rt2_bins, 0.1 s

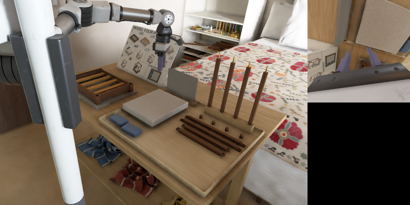R 818 -251 181, 0 1 -100, -100 6 0, 50. Base. Camera -222 -400 571, 86 15 -49, 19 -98 5

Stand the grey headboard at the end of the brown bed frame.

0 130 108 130 129 127 105 140 128 128 128
